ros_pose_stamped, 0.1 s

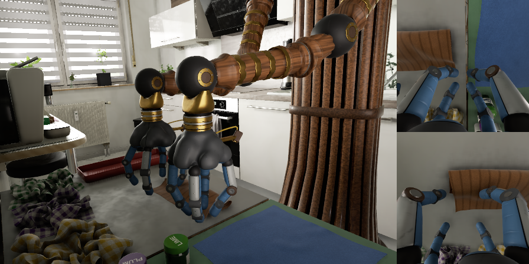R 752 -208 794, 3 0 -100, 81 58 2, 111, tips 0 -66 179, 65 0 179, 0 65 179, -66 0 179. L 810 30 807, 0 -2 -100, -56 83 -2, 34, tips 0 27 179, 27 0 179, 0 -27 179, -26 0 179. Base. Camera 1197 411 1100, -70 -68 -22, -69 72 -5
right_pose: {position: {x: 0.7519, y: -0.2080, z: 0.7944}, orientation: {x: 0.458, y: 0.889, z: 0.005, w: 0.013}}
right_gripper: {position: 0.1112}
right_thumb: {thumb_x: 0.0000, thumb_y: -0.0657, thumb_z: 0.1789}
right_index: {index_x: 0.0653, index_y: 0.0000, index_z: 0.1786}
right_middle: {middle_x: 0.0002, middle_y: 0.0651, middle_z: 0.1790}
right_ring: {ring_x: -0.0657, ring_y: 0.0000, ring_z: 0.1790}
left_pose: {position: {x: 0.8104, y: 0.0302, z: 0.8074}, orientation: {x: 0.290, y: -0.957, z: 0.009, w: 0.002}}
left_gripper: {position: 0.0337}
left_thumb: {thumb_x: 0.0000, thumb_y: 0.0267, thumb_z: 0.1787}
left_index: {index_x: 0.0270, index_y: -0.0002, index_z: 0.1789}
left_middle: {middle_x: 0.0003, middle_y: -0.0267, middle_z: 0.1792}
left_ring: {ring_x: -0.0263, ring_y: 0.0000, ring_z: 0.1790}
base: {forward: 0.0000, left: 0.0000, turn_left: 0.000}

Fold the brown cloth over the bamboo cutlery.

right_pose: {position: {x: 0.7520, y: -0.2081, z: 0.7944}, orientation: {x: 0.458, y: 0.889, z: 0.005, w: 0.013}}
right_gripper: {position: 0.1118}
right_index: {index_x: 0.0654, index_y: 0.0000, index_z: 0.1787}
right_middle: {middle_x: 0.0002, middle_y: 0.0653, middle_z: 0.1790}
left_pose: {position: {x: 0.8085, y: 0.0447, z: 0.8151}, orientation: {x: 0.291, y: -0.957, z: 0.014, w: -0.009}}
left_gripper: {position: 0.0340}
left_thumb: {thumb_x: 0.0000, thumb_y: 0.0266, thumb_z: 0.1788}
left_index: {index_x: 0.0280, index_y: -0.0004, index_z: 0.1793}
left_middle: {middle_x: 0.0004, middle_y: -0.0269, middle_z: 0.1792}
left_ring: {ring_x: -0.0268, ring_y: -0.0005, ring_z: 0.1786}
base: {forward: -0.0002, left: 0.0000, turn_left: 0.000}
